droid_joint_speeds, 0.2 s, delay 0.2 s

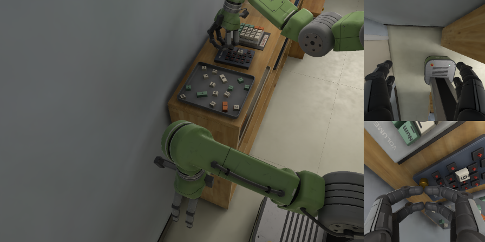R joints 23 13 31 64 150 130 -36, 566 -322 32, 17 25 -95, -87 49 -2, 0, tips 18 -9 127, 18 8 126, -18 8 130, -18 -8 130. L joints 7 -33 74 72 120 148 -158, 417 243 63, 0 0 -100, 0 -100 0, 126, tips 18 74 147, 18 -74 147, -18 -74 147, -18 74 147. Torso joints 758. Base. Camera 284 452 749, 31 -48 -82, -90 -43 -9

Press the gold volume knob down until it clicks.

[0.01, -0.03, 0.09, 0.02, -0.08, 0.14, -0.08, 1.00, 0.000, -0.005, 0.009, 0.000, 0.012, 0.006, 0.000, 0.019, 0.010, 0.000, -0.019, 0.010, 0.00, -0.03, 0.00, 0.03, 0.00, 0.00, 0.00, 0.00, 0.000, 0.000, 0.000, 0.000, 0.000, 0.000, 0.000, 0.000, 0.000, 0.000, 0.000, 0.000, 0.002, 0.000, 0.000, 0.00]
